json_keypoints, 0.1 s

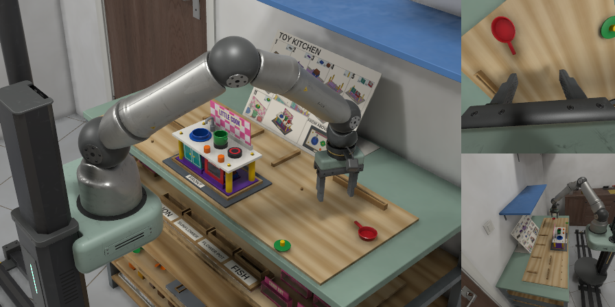R 504 -292 103, 0 0 -100, -91 42 0, 70. Base. Camera -540 -1154 1094, 53 65 -55, 77 -64 0
{"arm": {"points": [504.7, -292.3, 222.7, 545.2, -310.9, 102.5, 463.5, -273.2, 102.8]}, "base": [0.0, 0.0, 0.000]}

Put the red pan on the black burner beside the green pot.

{"arm": {"points": [516.8, -345.0, 198.7, 558.3, -363.9, 78.9, 476.2, -326.9, 78.4]}, "base": [0.0, 0.1, 0.000]}
